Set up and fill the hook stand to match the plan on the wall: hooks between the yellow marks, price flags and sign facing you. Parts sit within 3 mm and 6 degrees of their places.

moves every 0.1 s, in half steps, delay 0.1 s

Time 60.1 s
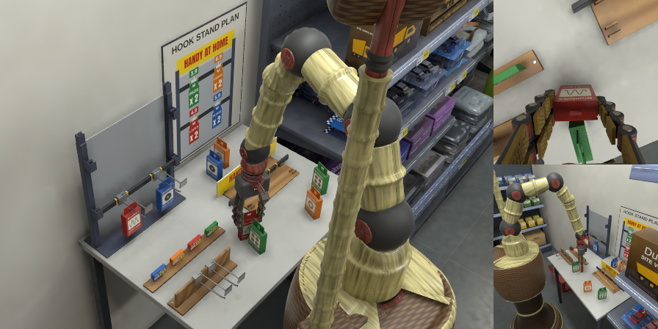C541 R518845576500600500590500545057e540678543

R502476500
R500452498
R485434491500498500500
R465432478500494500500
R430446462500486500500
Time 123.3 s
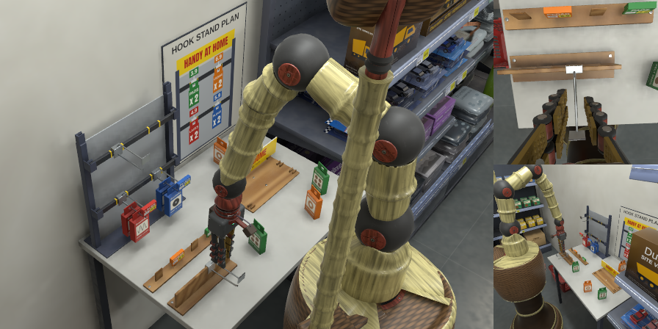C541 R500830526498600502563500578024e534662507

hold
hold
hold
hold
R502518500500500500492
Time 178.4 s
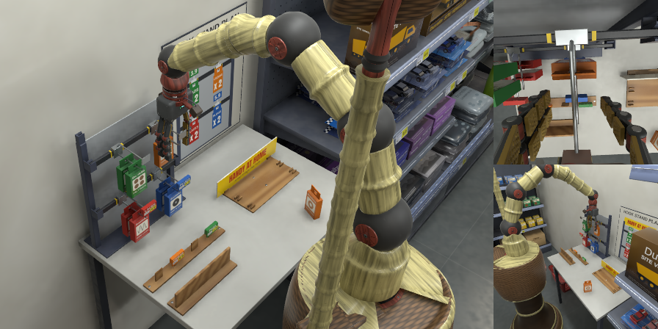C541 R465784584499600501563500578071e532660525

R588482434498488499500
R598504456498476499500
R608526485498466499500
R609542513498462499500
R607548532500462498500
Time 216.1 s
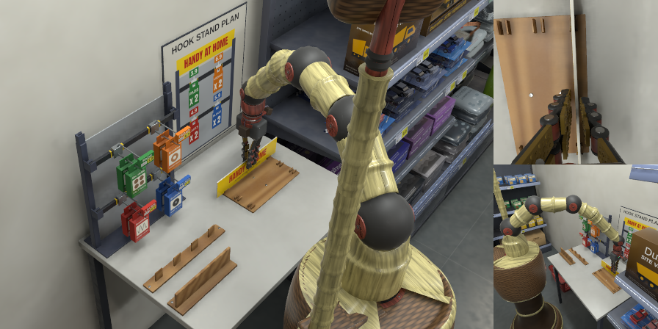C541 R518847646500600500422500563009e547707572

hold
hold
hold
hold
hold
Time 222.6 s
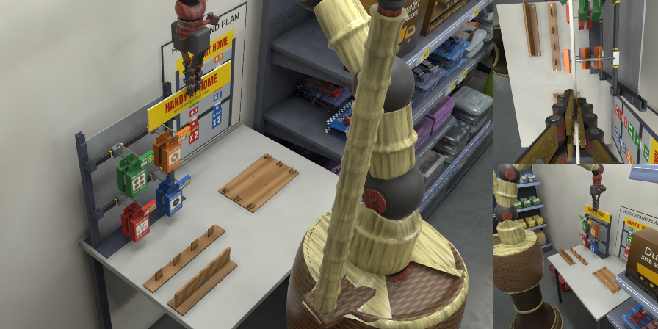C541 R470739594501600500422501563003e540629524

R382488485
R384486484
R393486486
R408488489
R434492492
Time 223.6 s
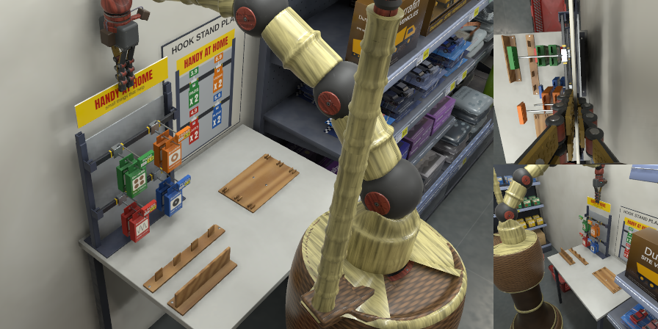C541 R430735590500600500422500563003e515646528

hold
hold
hold
R506496500
R506496500
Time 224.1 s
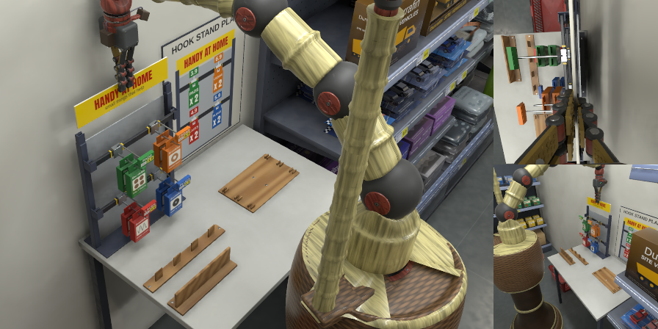C541 R430735590500600500422500563003e514647528

hold
hold
hold
hold
hold
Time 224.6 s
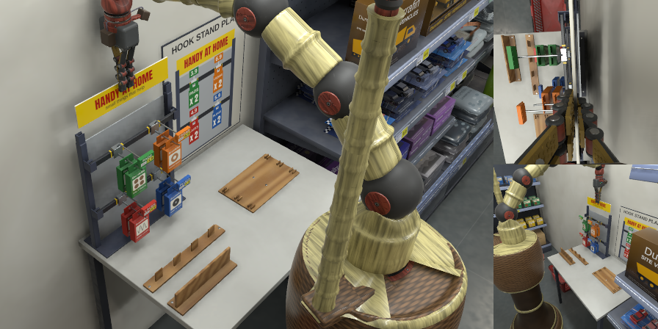C541 R430736590500600500422500563003e514647528

hold
hold
hold
hold
hold
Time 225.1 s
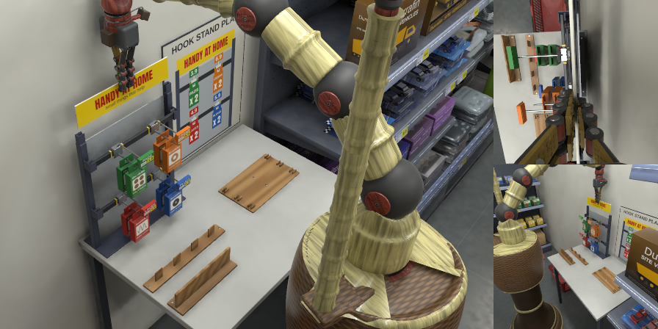C541 R430735590500600500422500563003e514647528

hold
hold
hold
hold
hold
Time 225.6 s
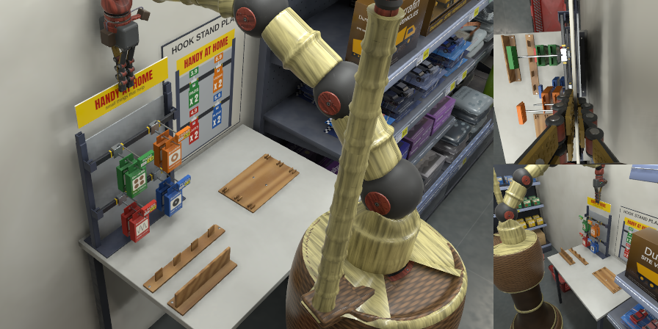C541 R430736590500600500422500563003e514647528

R502508501500498500500
R501520504500498498500
R501524504
R502520501
R504518499
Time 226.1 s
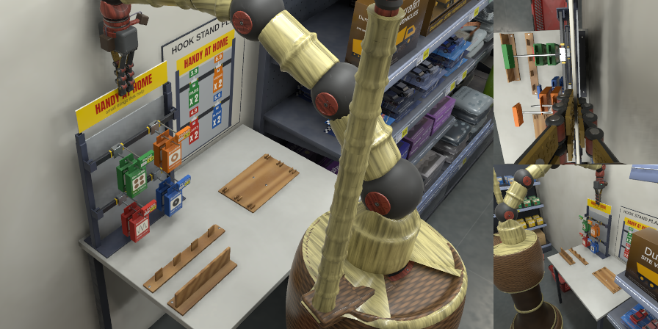C541 R429740591501600499422501562003e513649530

R505516497
R505516497
R504516499
R504516501
R504516499
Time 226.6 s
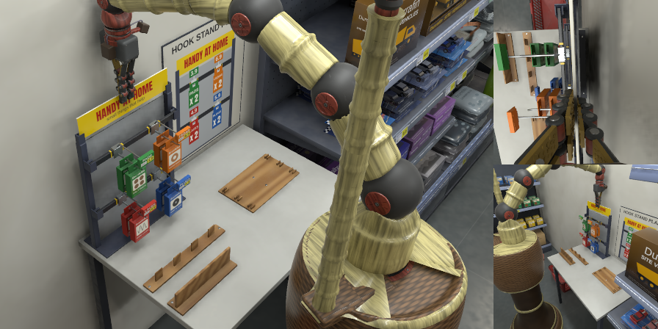C541 R430746591501600500422501562003e512651530

R504508499
hold
hold
hold
hold
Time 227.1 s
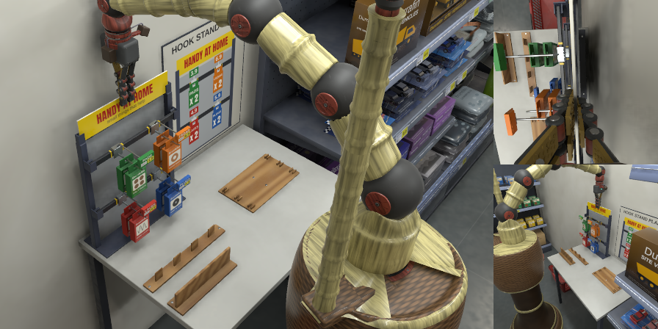C541 R430747591501600500422501562003e512651530

hold
hold
hold
hold
hold
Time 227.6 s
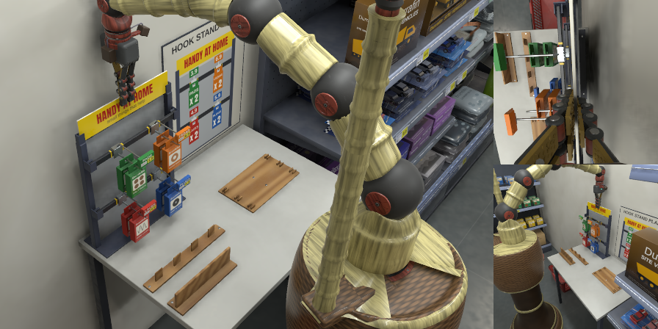C541 R430747591501600500422501562003e512652530

R504496499
hold
hold
hold
hold
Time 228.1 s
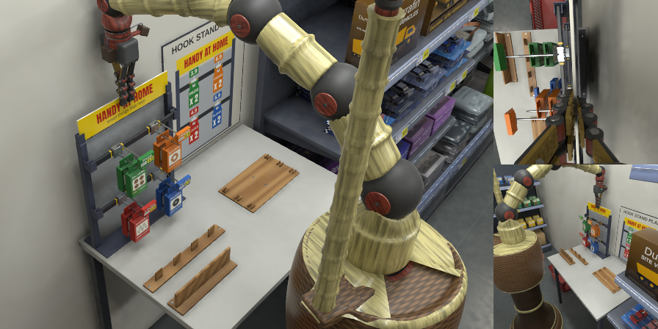C541 R430747591501600499422501562003e512651530

hold
hold
hold
R504496499500500500514
hold
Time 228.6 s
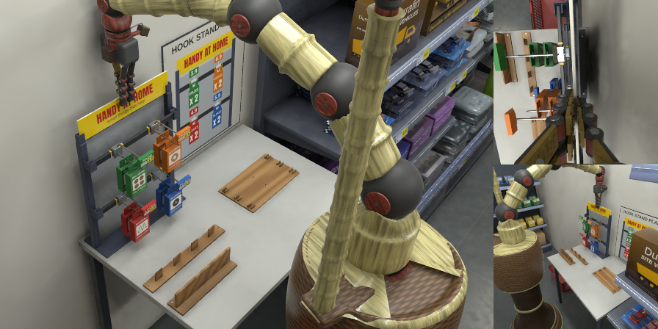C541 R430747591501600500422501562003e512651530

hold
hold
hold
hold
hold
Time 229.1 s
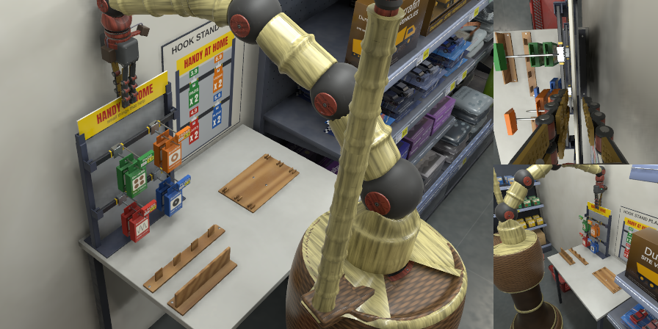C541 R429747591501600499422501562020e512651530

hold
hold
hold
R506494499
hold
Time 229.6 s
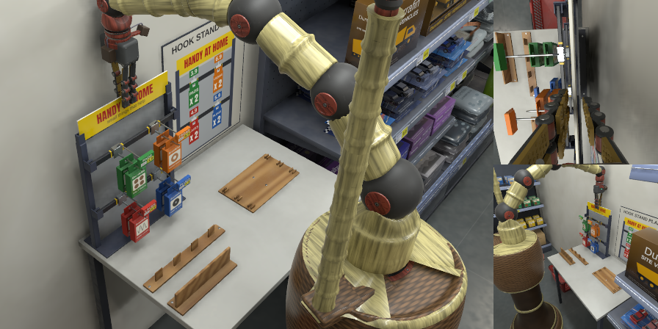C541 R430747591501600499422501562020e512651530

hold
hold
R503472497
R507448494500500502540
R522434482500500502540
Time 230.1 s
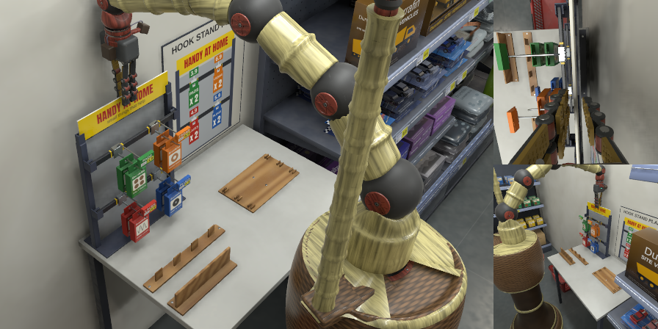C541 R430744591501600500422501562020e512651530

R545442466500500500540
R567458448500500500540
R584478433500500500540
R589488429500500498540
R586490432500500498540
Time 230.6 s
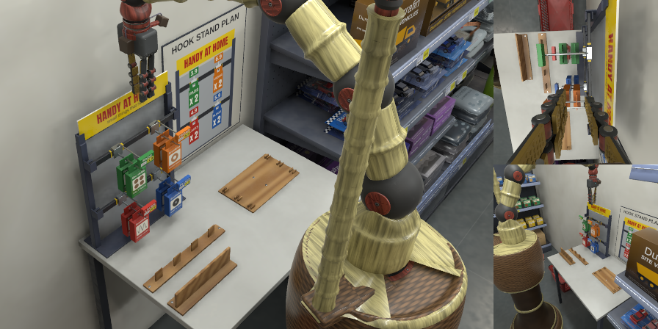C541 R445734578500600500422500562030e525634520

R574492442500498498540
R564494451500498498537
R548494463
R533494475
R518496489
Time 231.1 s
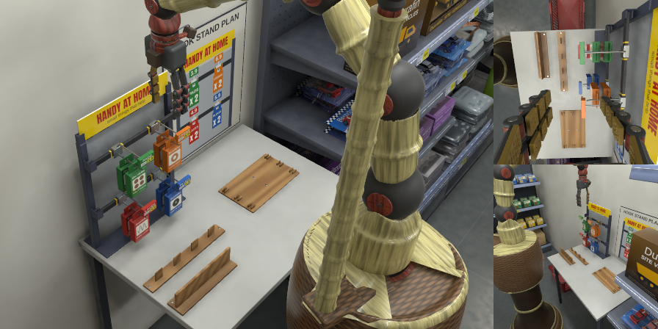C541 R462732565500600501421500562074e540622509

hold
hold
hold
hold
hold
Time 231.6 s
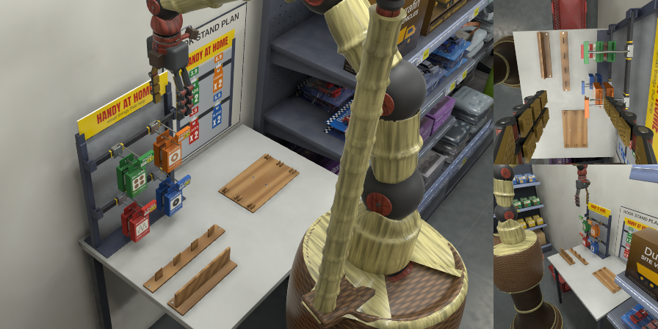C541 R463733564501600500421501562080e542621508

hold
hold
hold
hold
hold
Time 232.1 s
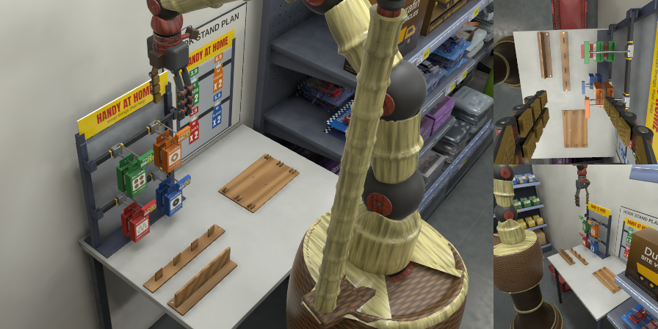C541 R463732564501600500421501562080e542621508

hold
hold
hold
hold
hold
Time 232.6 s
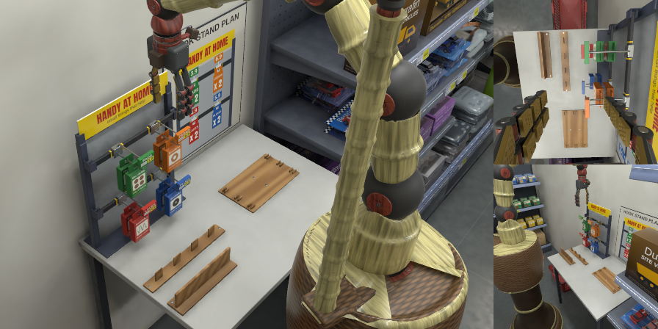C541 R463732564501600500421501562080e542621508

hold
hold
hold
hold
hold
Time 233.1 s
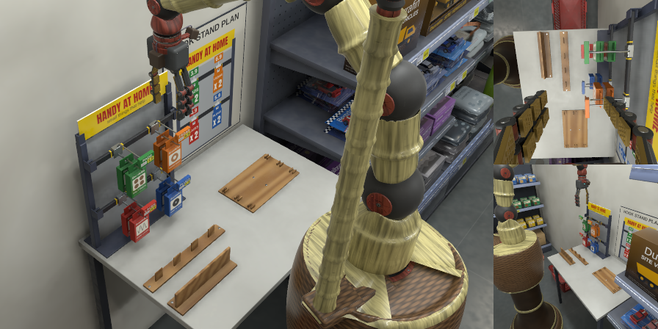C541 R463732564501600500421501562080e542621508

hold
hold
hold
hold
hold
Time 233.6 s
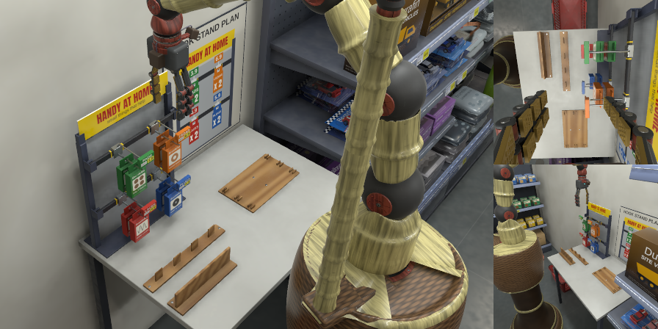C541 R463732564501600500421501562080e542621508

hold
hold
hold
hold
hold
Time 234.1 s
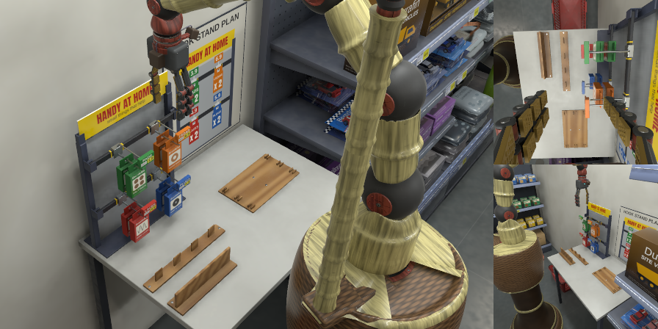C541 R463732564501600500421501562080e542621508

hold
hold
hold
hold
hold
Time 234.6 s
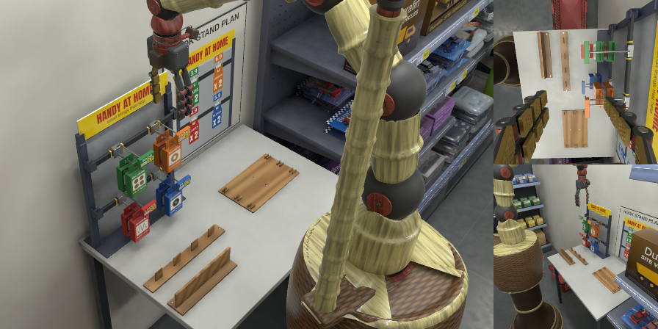C541 R463732564501600500421501562080e542621508

hold
hold
hold
hold
hold
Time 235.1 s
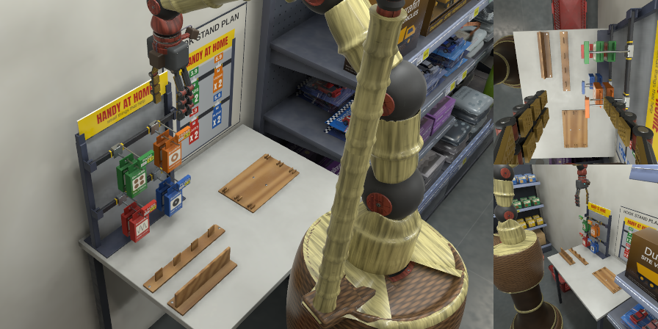C541 R463732564501600500421501562080e542621508

hold
hold
hold
hold
hold
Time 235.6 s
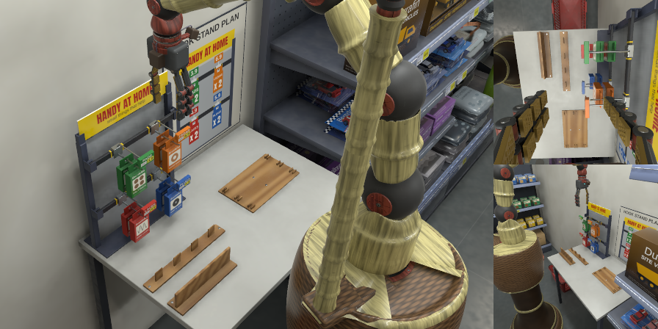C541 R463732564501600500421501562080e542621508

hold
hold
hold
hold
hold
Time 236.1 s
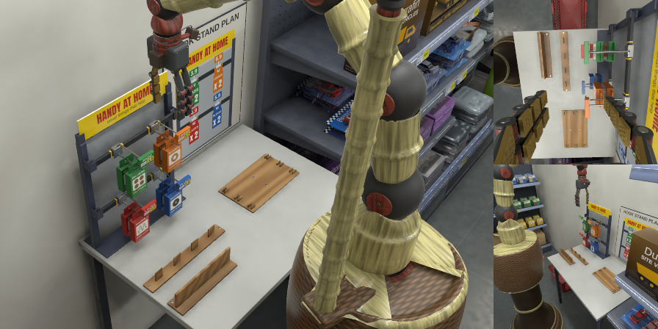C541 R463732564501600500421501562080e542621508

hold
hold
hold
hold
hold
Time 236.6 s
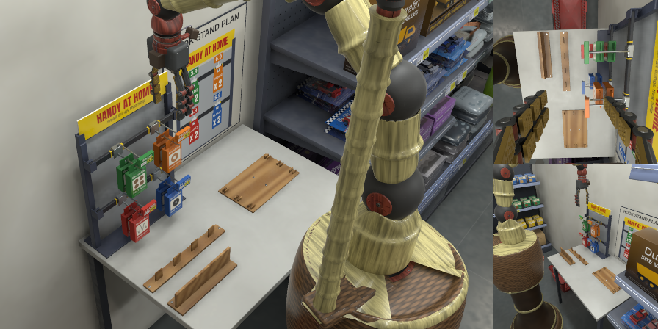C541 R463732564501600500421501562080e542621508

hold
hold
hold
hold
hold
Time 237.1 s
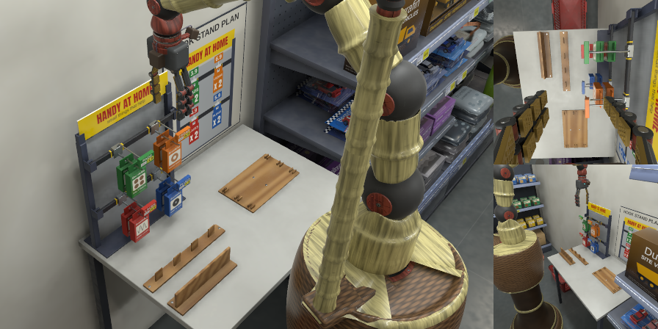C541 R463732564501600500421501562080e542621508

done
